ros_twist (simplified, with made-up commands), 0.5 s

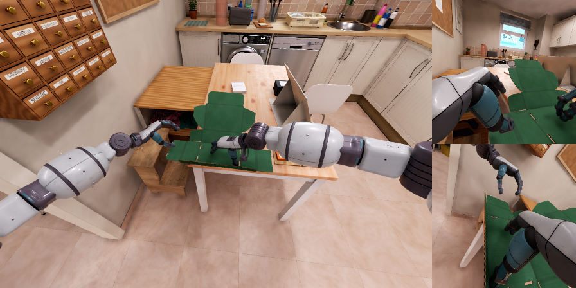R 697 -2 774, 3 6 -100, 52 85 7, 119, tips 21 -14 152, 30 130 154, 6 130 154. L 776 268 829, 25 -69 -68, -92 4 -38, 72, tips 21 -12 153, 30 -104 155, 6 -105 155. Base. Head 4 48. Camera 202 6 1424, 67 5 -74, 7 -100 0

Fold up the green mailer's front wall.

right_twist: {linear: {x: -0.017, y: 0.018, z: 0.000}, angular: {x: 0.00, y: 0.00, z: -0.01}}
right_gripper: {position: 0.119}
right_thumb: {thumb_x: 0.000, thumb_y: 0.000, thumb_z: 0.000}
right_index: {index_x: 0.000, index_y: 0.000, index_z: 0.000}
right_middle: {middle_x: 0.000, middle_y: 0.000, middle_z: 0.000}
left_twist: {linear: {x: 0.068, y: -0.016, z: -0.024}, angular: {x: -0.12, y: 0.24, z: 0.18}}
left_gripper: {position: 0.072}
left_thumb: {thumb_x: 0.000, thumb_y: 0.000, thumb_z: 0.000}
left_index: {index_x: 0.000, index_y: 0.000, index_z: 0.000}
left_middle: {middle_x: 0.000, middle_y: 0.000, middle_z: 0.000}
cmd_vel: {linear: {x: 0.000, y: 0.000}, angular: {z: 0.000}}
head: {pan: 0.00, tilt: 0.00}
